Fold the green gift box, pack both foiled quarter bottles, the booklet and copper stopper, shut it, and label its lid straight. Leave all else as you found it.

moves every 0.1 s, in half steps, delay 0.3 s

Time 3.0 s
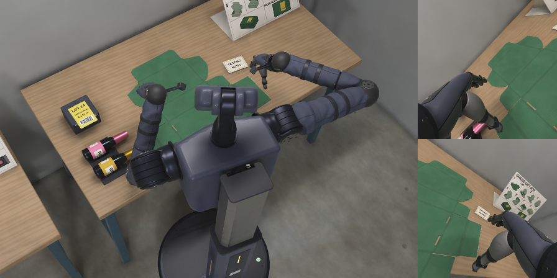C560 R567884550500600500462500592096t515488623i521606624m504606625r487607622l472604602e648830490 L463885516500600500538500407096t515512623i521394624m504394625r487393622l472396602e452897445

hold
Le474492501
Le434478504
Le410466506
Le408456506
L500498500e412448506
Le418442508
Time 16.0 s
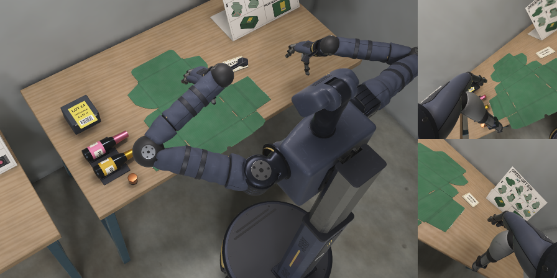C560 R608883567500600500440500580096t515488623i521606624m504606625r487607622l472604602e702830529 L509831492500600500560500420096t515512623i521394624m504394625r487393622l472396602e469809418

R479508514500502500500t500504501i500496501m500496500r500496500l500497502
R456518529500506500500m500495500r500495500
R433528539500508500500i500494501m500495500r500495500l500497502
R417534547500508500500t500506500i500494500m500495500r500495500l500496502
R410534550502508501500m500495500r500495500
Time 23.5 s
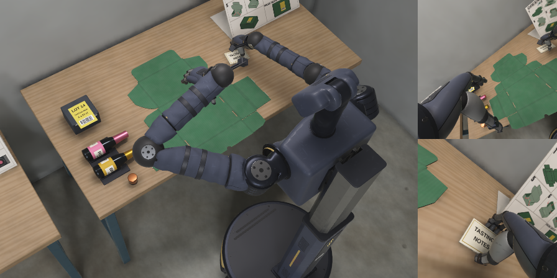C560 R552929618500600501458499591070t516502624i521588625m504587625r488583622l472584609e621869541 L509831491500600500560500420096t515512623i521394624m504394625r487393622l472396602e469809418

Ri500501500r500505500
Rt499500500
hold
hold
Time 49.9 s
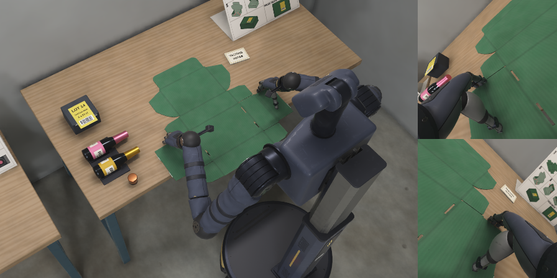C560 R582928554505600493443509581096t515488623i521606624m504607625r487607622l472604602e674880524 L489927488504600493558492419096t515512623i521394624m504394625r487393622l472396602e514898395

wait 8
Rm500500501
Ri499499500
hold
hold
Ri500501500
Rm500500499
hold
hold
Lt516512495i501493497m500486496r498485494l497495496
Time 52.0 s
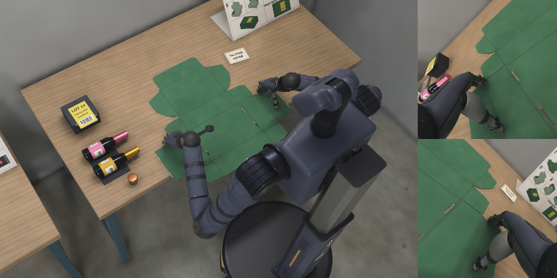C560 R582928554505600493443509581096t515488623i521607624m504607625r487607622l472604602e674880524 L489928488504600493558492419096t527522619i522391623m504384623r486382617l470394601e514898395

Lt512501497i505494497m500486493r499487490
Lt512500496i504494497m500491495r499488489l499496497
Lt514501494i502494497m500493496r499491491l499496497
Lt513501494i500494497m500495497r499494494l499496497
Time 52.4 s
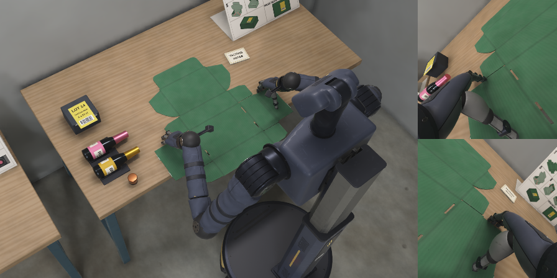C560 R582928554505600493443509581096t515488623i521606624m504606625r487607622l472604602e674880524 L489928488504600493558492419096t545530612i525389622m505366614r484365607l467393601e514898395

Lt510500496i497493497m500496498l499496497
Lt510499495i495493496m500496498l499496497
Lt512499494i495494497l499496497
Lt513499493i500494496m500496498l499496497
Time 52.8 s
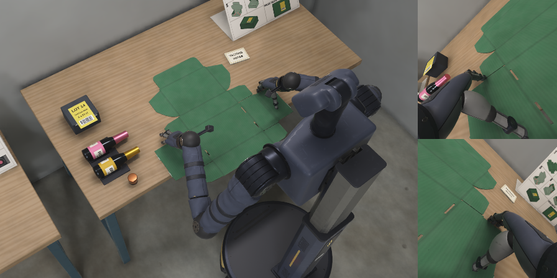C560 R582928554505600493443509581096t515488623i521606624m504606625r487607622l472604602e674880524 L489928488505600493558491419096t561530605i525383619m505358610r482355598l466391599e514898395

Lt510499494i503494496m500496497l499496496
Lt512500490m500496497l499496496
L498500499t512501488i502494496m500496496l499496496
Lt512498489i501494496
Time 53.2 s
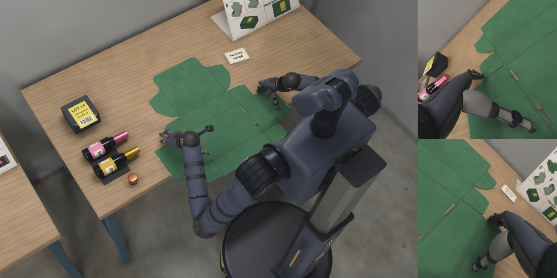C560 R582928554505600493443509581096t515488623i521606624m504606625r487607622l472604602e674880524 L489928488505600492558491419096t577526599i524379617m505352607r482355598l465387596e514898395

Lt511497491i501494496m500497498l498496496
Lt508497493i501494496l498496496
Lt508498492i501495496m500498499
Lt509498488i501495495l499496496
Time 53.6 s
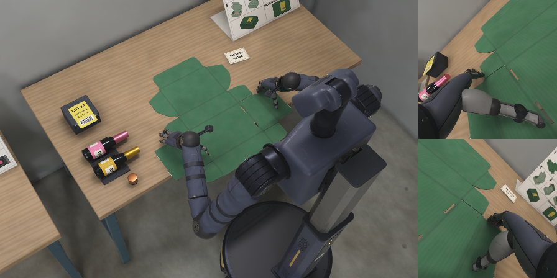C560 R582928554505600493443509581096t515488623i521606624m504606625r487607622l472604602e674880524 L489928488505600492558491419096t590524587i525373613m505349603r482355598l465385595e514898395

Rt516495498i500508497m500511498r499511496l498505497 Lt508497489i500495495l499496496
Rt515486494i502513495m500515496r498515494l497504497 Lt508497489i500495496l499496496
Rt514481491i503509496m501515496r497515493l495504497 Lt506497492i500495496l499496496
R499500502500500500500t511485491i502506497m501515494r497514492l496504497 Lt506497492i501495495l499497496
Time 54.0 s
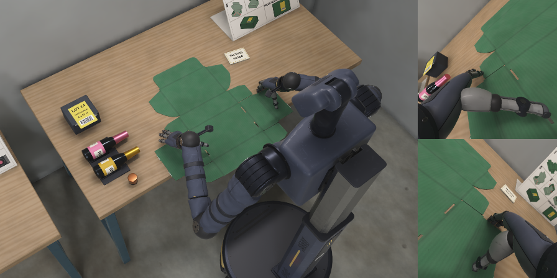C560 R582928554505600493443509581096t518487623i522607623m504608625r487610621l471605602e674880524 L489928488505600492558491419096t602520575i526370610m505346602r482355598l464382591e514898395

Rt512492493i501506497m500515493r498514491l496506495 Lt507495488i501495495l499497496
Rt515493493m500515492r499513490l497507494 L500500500t507495486i501495495l498497496
Rt514497494i501506496m500513491r499512489l498506494 Lt507496485
Rt512498495i501506496m500510493r499511490l498507493 Lt505495488i500495495l499497496
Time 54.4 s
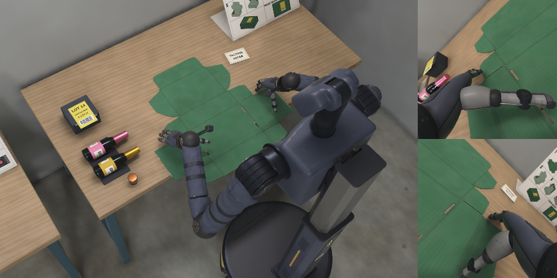C560 R582928554505600493443509581096t537471614i524618619m505629618r484630611l466611597e674880524 L489928488505600492558491419096t610513565i526366607m505346602r482355598l463379588e514898395

Rt513496492i501506496m500507495r499507493l498507493 Lt504497487i500495495l499497496
Rt512499494m500504498l498506494 Lt503499484i500495495
Rt514501493i500506496m500503498r500502497 Lt503496487i501496495
Rt513502494i500506496m500503498l499501498 Lt502495488i501496495
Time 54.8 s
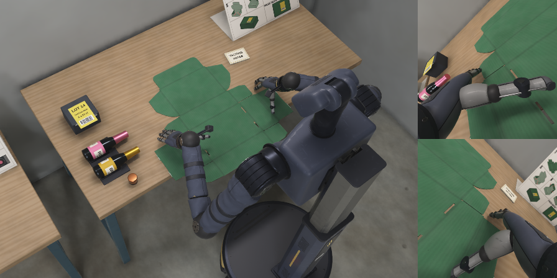C560 R582928554505600493443509581096t555469608i525622616m505644609r483645598l463620589e674880524 L489928488505600492558491419096t618505549i526360601m505346602r482355598l462376585e514898395

Rt512502494i500506496m500504498l499501498 Li500499498
R499496502t510502494i501505496m500503498r499504494l499502497 L500494500i500501500
R495474506t512502492i501505496m500504497 L500474500
R492454514500498500500t512502491i501505495m500504496 L507456498500502500500
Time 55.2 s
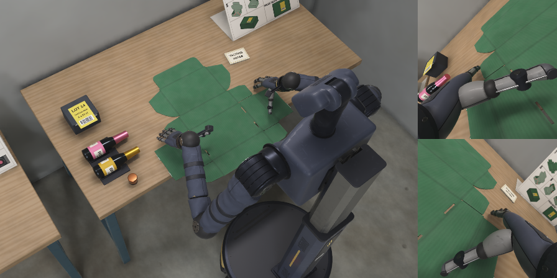C560 R582928554505600493443509581096t572471600i525629612m505648606r483644599l462622587e674880524 L489928488505600492558491419096t622500533i527355596m505346602r482355598l461375583e514898395

R490454527502490504500t510502493i500505495l499503496e498476526 L535454494503506500500
R489468534502480507500t511503490i500505495l499502497 L566464489504510501500
R495490534503474510500t512503488 L586486485506514502500
R499508532504472511500t511501486i501505495l501499501 L598506484506516502500
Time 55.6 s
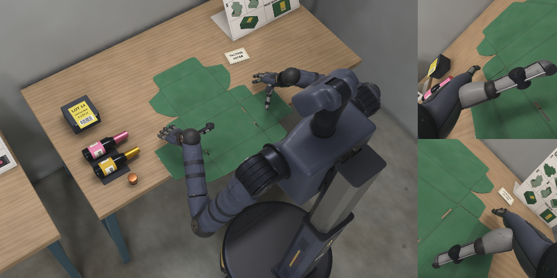C560 R581920558504600493440508579096t586475591i526632609m505653602r482645598l461624584e673878528 L492920488504600494556492418096t622499532i527357597m505346602r482355598l461375583e513897395

R500516530504472511500t509502489i501505495l501498503 L600514483506516502500
R497518530503472510500t509503488i501505495 L598514484506516502500
R499516532503474510500t508504488 L596512482506516502500
R499516532503474512500t507502487i500505495l500500499 L598512484506516502500
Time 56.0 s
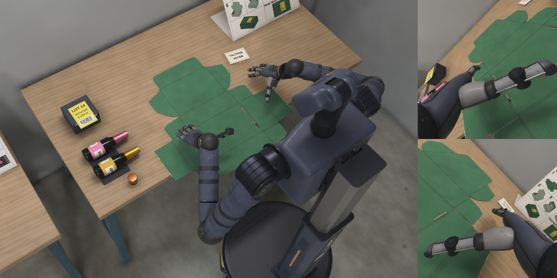C560 R579921565498600496424501565096t600480578i526635606m505654602r482645598l461625583e677873530 L513920484502600498546497411096t622499532i527357597m505346602r482355598l461375583e521899388

R499516532503472512500t506502487i500505495l500501498 L599514482506516502500
R499516532504472511500t505503490i500505495l500500499 L599514482506518502500
R499514532504472511500t505504490i501504495l500500501 L598512484509518502500
R499516532503472510500t505505490i501504494 L598514484509516502500
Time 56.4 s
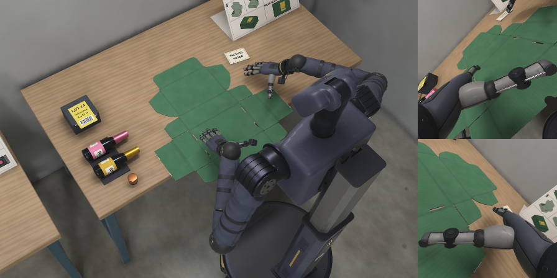C560 R579924572491600497412493547096t610486563i526640601m505654602r482645598l462624584e678869532 L534923481500600503535503406096t622499532i527357597m505346602r482355598l461375583e531900381

R497516533503474510500t505505489 L599514482506516502500
R499516532503474510500t505506487i500504494l500499500 L599514482506516502500
R499516532504472511500t504506485l499501499 L595512484506516502500e535492477
R497516530504472511500t503505484r500503496l499502497 L585516484506514502500
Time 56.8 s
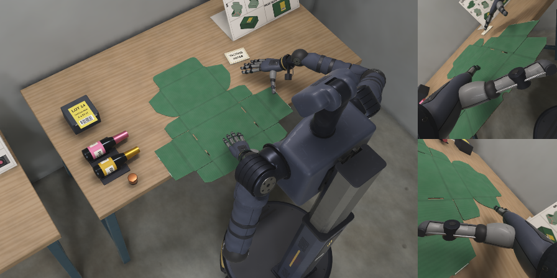C560 R578928579484599497405486528096t617492550i527643598m505654602r482645598l462624585e675869535 L556926477498600509523509403096t622499532i527357597m505346602r482355598l461375583e542899374

R496514532506472509500 L556528489504510501500
R497514530506472509500i501503496 L526540495
R498514526504476508500t500500498 L507544498
R497510520502482507500 L501542498
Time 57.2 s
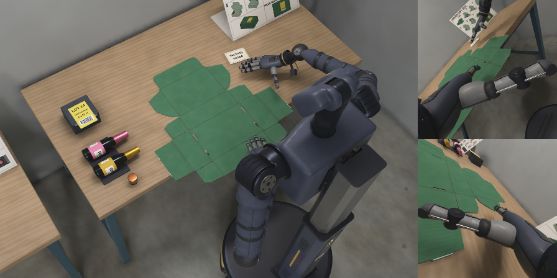C560 R577931587477597496403477507096t622501533i526644597m505654602r482646596l461624585e666873536 L574930474498599513513513402096t622499532i527357597m505346602r482355598l461375583e549897369

R497504510 L498534499
Ri500501498 L498524499
L500520500m499500499
Rr500501498 L500522500m499499497
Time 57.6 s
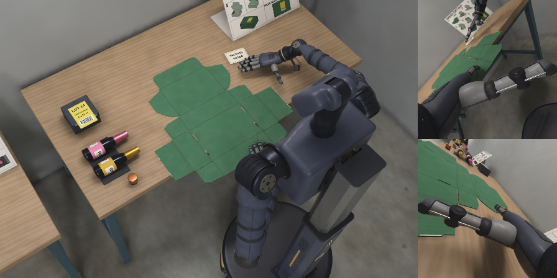C560 R577933591473596494404472493096t622501531i527645595m505654602r482647596l461624584e658874537 L575938474498599513512513402096t622499532i527357597m505346602r482355598l461375583e549897368

R502502501i500503496 L500522500m499499498
L500518500m499502502
Rr500503496 L500510500m499505506
Ri500501498 Lm500506507r501501502
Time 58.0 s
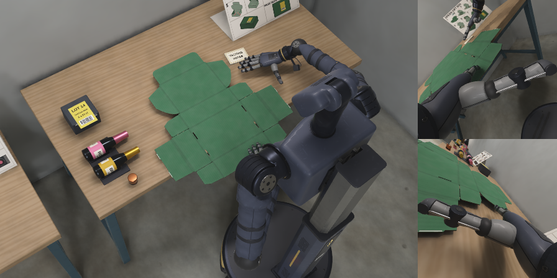C560 R577933591473596494404472493096t622501531i527644597m505654602r482645597l461624584e658874537 L575943474498599514512514402096t622499532i527357597m504344598r482355597l461375583e549897368

Lm501504506r501502502
Rr500501498 Lm501504506r500501501
Lm502505506r500500499
hold
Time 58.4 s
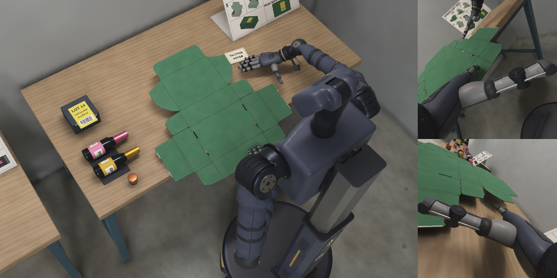C560 R577933591473596494404472493096t622501531i527644596m505654602r482647596l461624584e658874537 L575944474498599514512514402096t622499532i527357597m504346601r483355598l461375583e549897368

R498500499r499503496 Lm502502502
Lm501499498
Lm500497495
Rr500501498 Lm498496493
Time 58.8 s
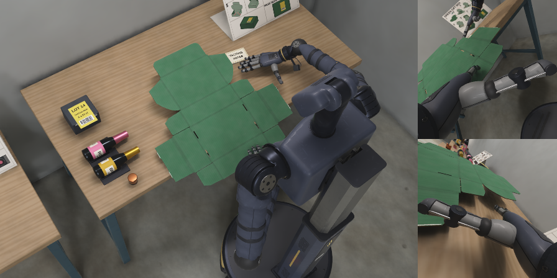C560 R577933591473596494404472493096t622501531i527644597m505654602r483645598l461624584e658874537 L575944474498599514512514402096t622499532i527357597m505349605r483356597l461375583e549897368

Lm497495493
Lm496497497
Rr500503496 Lm497504506r499500501
R498500499 Lm500504505r499502504
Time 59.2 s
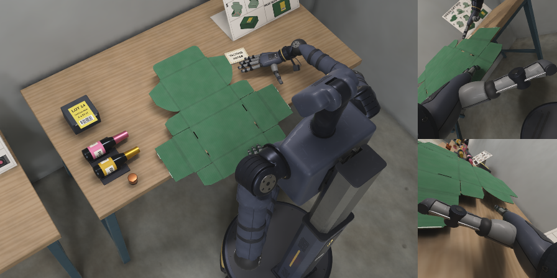C560 R577933591473596494404473493096t622501531i527644597m505654602r482645597l461625584e658875537 L575944474498599514512514402096t622499532i527357597m504344597r483355597l461375583e549897368

R490506493496500499500 Lm503504506r499503504
R479516484493500500500r500502498 Lm505505507
R468524479491498498500 Lm506505506r499496495
R462526477488498499500r500500499 Lm505505506r499495494
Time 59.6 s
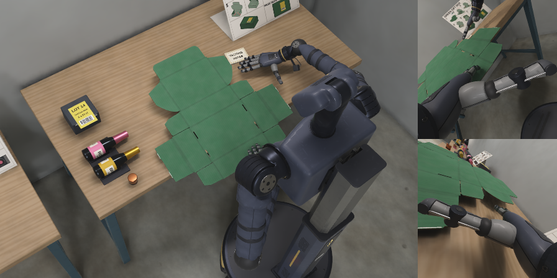C560 R576934590473596493404473494096t622501531i527644597m505654602r482647596l461625584e657875537 L575944474498599514512514402096t622499532i527357597m503345600r482356599l461375583e549897368

R455516476493494500500r500498502 Lm502503503r500495494
R452508477497490500500r500497503 Lm498500500r500497496
R452504477500490500500 Lm494495494r501499499
R451502478500490500500 Lm491495494
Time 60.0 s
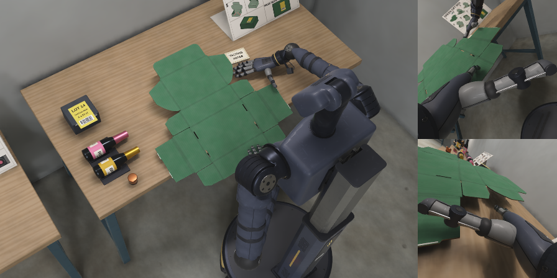C560 R568939585474595486404473493096t622501531i527644597m505654602r482647595l461625584e649877537 L575944474498599514512514402096t622499532i527357597m508349605r481353595l461375583e549897368

R456502479500490500500 Lm490496494r500501501
R460500483500492500500 Lm492496493r500501501
R476500489 Lm496496493r500501502
Lm502495493r500502502
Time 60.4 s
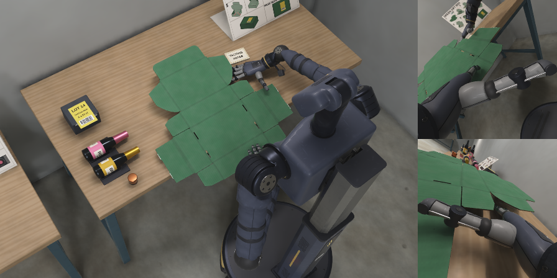C560 R557939580475595483405472486096t622501531i527644597m505654602r482645597l461625584e640878537 L575944474498599514512514402096t622499532i527357597m501345600r482352595l461375583e549897368

Lm509495493
Lm512496493r500497496
L500500500m506500500
L499484504501498498500m499503504r500496494
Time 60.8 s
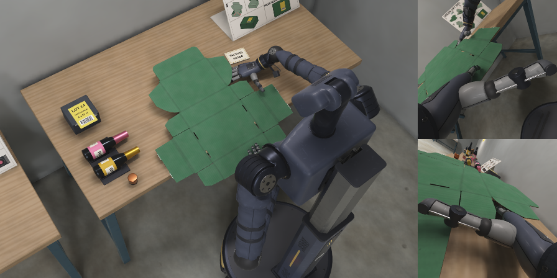C560 R554939578475595483405473484096t622501531i527644597m505654602r482645597l461625584e638878537 L575944474498599514512514402096t622499532i527357597m502341595r482355598l461375583e549897368

L499460512503498500500m496502503r500497495
L494450525506496499500m497501501r500499499
Rm499500501 L486454542510494500500e504516528
Re501494506 L477474558513492500500r499500500e497520540
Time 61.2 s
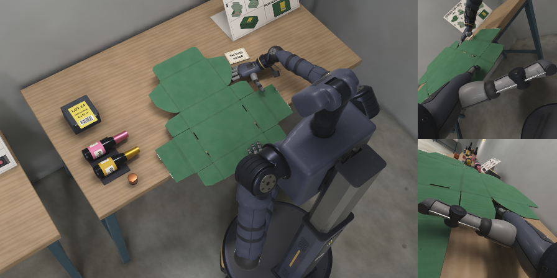C560 R554940578475595483405473484096t622501531i527644597m505653602r482645597l461625584e638878537 L575940475498599515513515402096t622499532i527357597m506344600r482352594l461375583e549897369

Rm499499501 L470496570512494497500r500502502
Rm500502497 L467508573512494497500r500502503
Rm501504494 L466510572514494498500r500502503
Rm502504494 L468510569514496498500r500502502
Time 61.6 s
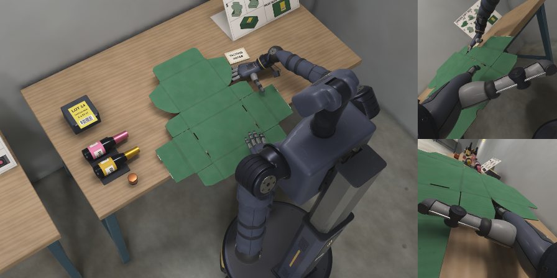C560 R554939579475595483405473484096t622501531i527644597m504653603r482645597l461625584e638877538 L570934487498597523518523404096t622499532i527357597m505346602r482352594l461375583e549901377

Rm502502496 L469510567514496498500r500501501
Rm502499501 L476516552510496497500
Rm501496505 L484526531r501500500
Rm499495507 L491534516r500501501
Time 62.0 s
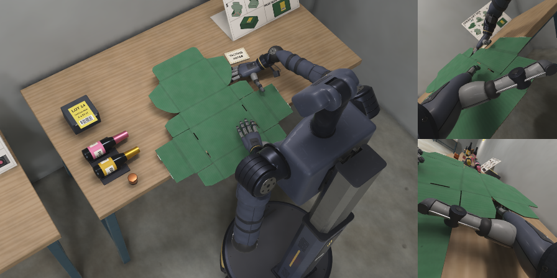C560 R554939578475595483405473484096t622501531i527644597m505656597r482645597l461625584e638877538 L563936504499595532522532408096t622499532i527357597m505346602r482355597l461375583e548904388

Rm497496506 L494538508502500501500m500495493
Rm497495506 L495540506m499495493
Rm497498502 L496542505m499496493r500504505e500502507
Ri502504494m500501498 L497534500i499502504m499496494r500508509e495502506
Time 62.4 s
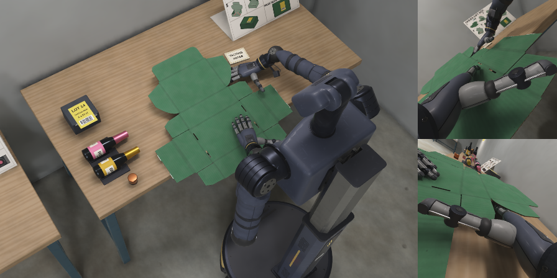C560 R554940578475595483405473484096t622501531i527644597m504651604r482645597l461625584e638877538 L560943509499594535523534409096t622499532i527357597m505344599r482353595l461375583e548905391

Ri503504494m501504495 Lm499496494r500511512l498500499e494502505
Rm503505494 L500520497l497500499
Ri503504494m504507492 Li499508510m500503504l495499498
Rm504506493 Li500505506m501505507r500511512l495498496
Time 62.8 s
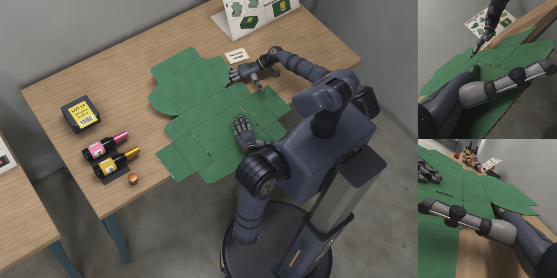C560 R554940578476596483405473484096t622501531i526643598m503650605r482645597l461625584e638877538 L560946510497592538522538410096t622499532i527353593m504339592r482351592l461373581e549905391

Rm503505494 Li502502502m501504506
Ri500504494m501501498 Li502500499m501500499r501510511l501499499
R498496503502498501500i498504494m499497503 L499522494488498496500i502500499m501497496l504502504
R491482508508494503500i496504494m496495506 Li502503503m501496494r501509511l505502505
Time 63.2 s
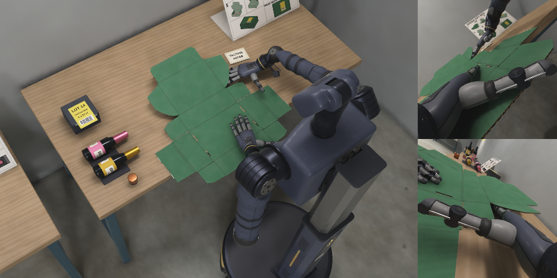C560 R554940578476595483405473484096t622501531i528643598m506657598r482645597l461625584e638877538 L560946510497592539522539410096t622499532i527354594m504343597r482352593l455373578e549905391

R486466512512488504500i496504494m495492508 Li500507508m501496494r500509511
R485450514515484504500i497504494m495493507 Li499509511m500499499l503502503
R488440513514480501500i500504494m500499501 Li498508510m499504506r499511513l504504506
R498438506510476497500i504504495m502504496 Li497508509m499506508r498511513l504506508
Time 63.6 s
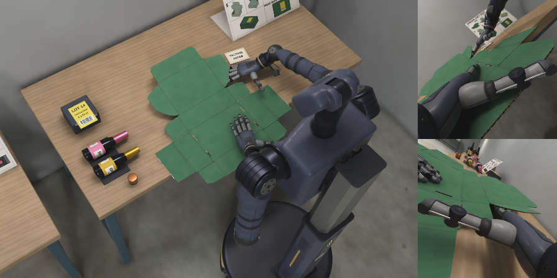C560 R553936580475596487406473478096t622501531i524642598m503652603r482645597l461625584e637876539 L560946510497592539523538411096t622499532i528353592m505339592r483350591l459373580e550905391

R504442501504474498500i508504495m503505495 Li497510511m499506507r497511513l503507509
R504456498502474497500i511504495 Li497511511m500506507r498511512l501505506
R502468497501472496500i511503495 Li497511511m500510511r498511512l499504505
R504474495500472497500i508503494 Li498511511r500510511l498502502
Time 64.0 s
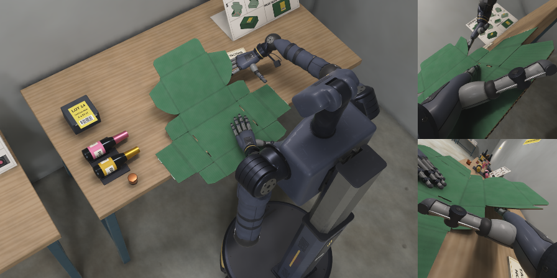C560 R553924581478597491411476460096t622501531i525642599m503652603r482645597l461625584e636870543 L559945510497592539523539411096t622499532i527355595m504343598r482352594l461375583e550905391

R504478491500472497500i503504494 Li499510510m501509510r501510511l498500500
R510484480500470497500i496504494 Li500508509m501508509r502509509l498497496
R515490466501472498500i490504494 Li501507507m502507508r503506506l499497496
R523500450502476497500i489503496 Li501506506r504504505l501497495
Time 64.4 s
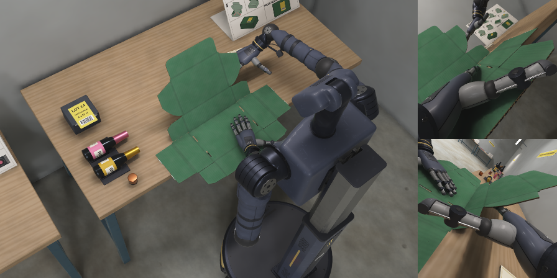C560 R554917580483598488421479443096t622501531i533643597m504653602r482645597l461625584e631865546 L560945511496592540523540411096t622499532i526358598m504346601r481354597l459377585e550905391

R531510438506480492500i492501500e556514495 Li501503503m502508509r504506506l502499499
R534522435513488490500i501496506 Li501503503m501510511l502500500
R533528440517496490500i511495507 Li500503503m500511512r502504505
R529528449521504496500i510491511 Li498503504m498510511r501508509l501500500
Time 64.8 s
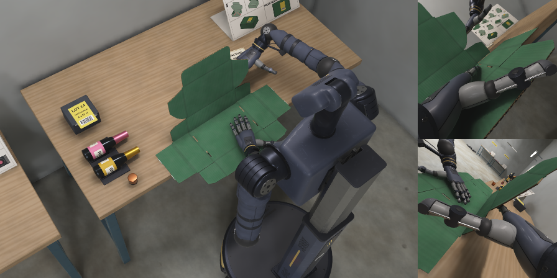C560 R559917570488599488432483429096t622501531i517647591m504653602r482645597l461625584e637866546 L559945510497592540523539411096t622499532i528356596m505345600r483353595l459374582e550905391

R526524459521508498500i510491510 Li497505505m497509510r500511511l499497496
R527522465516512499500i510491509 Li496505505m496508508r499510511
R527520468511514498500i510494505 Li497503503m496507507r499512512l498497495
R523520472506514499500i509498500 Li498505505r499511512l501500500
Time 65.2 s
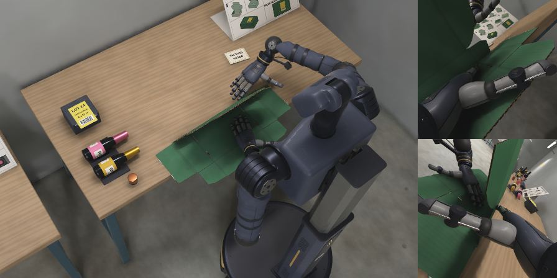C560 R565922559492600502429496429096t622501531i525641600m504653602r482645597l461625584e653870542 L559945510497592540523539411096t622499532i527356596m505344600r483353595l460375582e550905391

R518522476501510498500i510502496 Li499505506m498510511r501511512l501501502
R510520483i512504493 Li501506507m500511512r502511512l501501502
R502512494501494496500i512506492 Li502507508m502511512r504511512l501501501
R490500510498490496500i512505494 Li503507508m503512513r505511511l501501501
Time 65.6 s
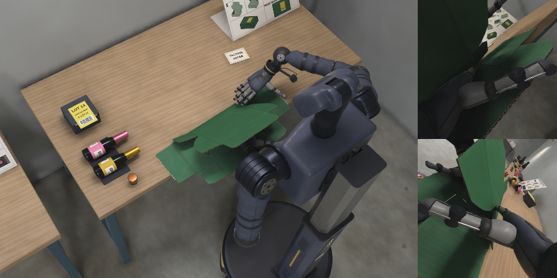C560 R570924553492599507420498440096t622501531i523642598m504653602r482645597l461625584e663870539 L560945510497592540522539411096t622499532i525356596m503345600r480353595l460374582e550905391

R481490528496486499500i511500501 Li503507507m503512512r505510510l501502502
R477488548491486498500i509495506 Lm503511511l501502502
R475492559486490499500i503491510 Li501504504m501508508r503510510
R483502560484494501500i495492510 Li499503503m499508508r501510510
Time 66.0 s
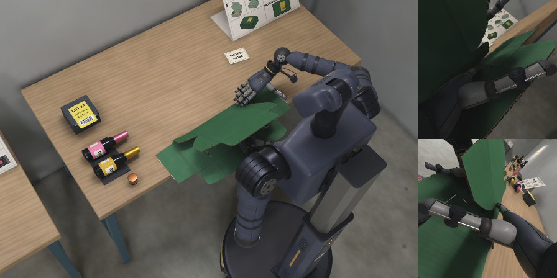C560 R568924556492600504423496437096t622501531i531648591m504653602r482645597l461625584e660870540 L559945510497591540523540411096t622499532i528357598m506346602r483354597l461375583e550905391

R495510556489498502500i488494507 Li497503502m497507507r499511511l499500501
R509512554494506501500i489496503 Li495502502m495508508r498512512l498502503
R520510553499510502500i489503495 Li495502502m495509509r497512512l497503504
R525504549501512498500i497506492 Li496501502m495510510r498512512l497505505
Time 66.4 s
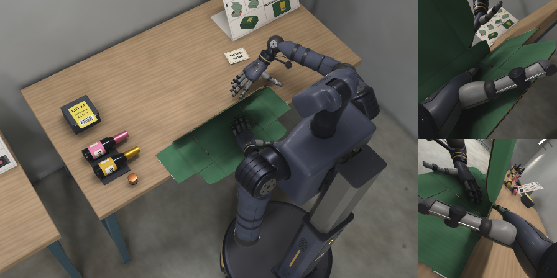C560 R565924567491599492426488434096t622501531i528639602m504653602r482645597l461625584e646870543 L559945510497592540523540411096t622499532i528357597m506346601r483354596l462376584e550905391

R521500538502510497500i504510488 Lm497511511l497502502
R510498523502506497500i508505495 Li501501502m500511511r502511511l497499497
Ri511500501 Li504502502m502511511r505511511l500497495
R499502502i511495506 Li506502502m505510510r507511511l502496495
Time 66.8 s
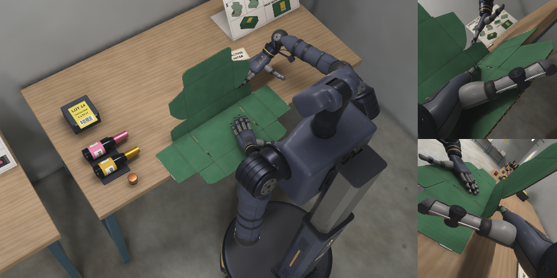C560 R570924577491599493421488440096t622501531i520644595m504653602r482645597l461625584e646868544 L560945511496592540522540411096t622499532i524356597m502346601r480355597l458377585e550905391

Ri510495506 Li507501500m506510511r508511511l505496495
Ri505495506 Lm505509510r507511511l503496495
Ri498496505 Li502501500m502510511r504511511l502501501
R500504503i490498502 Li498501501m499510510r501512512l500504505
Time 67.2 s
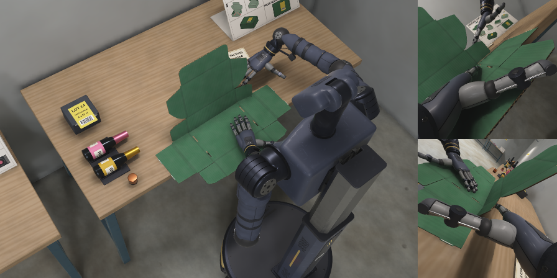C560 R570924578492599493420490441096t622501531i533643597m504653602r482645597l461625584e646868544 L559945510496592540523540411096t622499532i529356596m506346601r484354596l460374581e550905391

Ri489505494 Li493502503m495508509r498512512
Ri489505494 Li490502504m493507508r495512512
R499502502i495505493 Li489503504m492508508r495512512l500502502
Ri501503495 Li491504504m493506505r496512512l500503504
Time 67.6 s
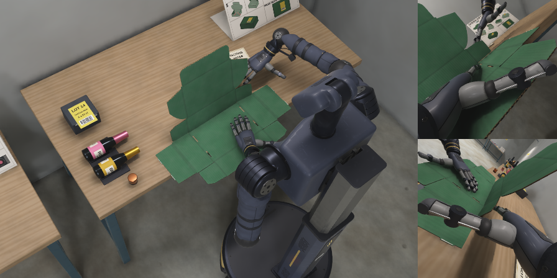C560 R570925578492599493420490441096t622501531i525641600m504653602r482645597l461625584e646868544 L559945510497592540523540411096t622499532i529356596m506345600r484354596l461376583e550905391

Ri508501498 Li497503502m496503503r499512512l499504505
Ri511499501 Li504500500m500505506r503511512l499504505
Ri511496505 Li509501500m505507508r506511511l500505505
Ri511495506 Li511502502m508508509r509511511l499503503
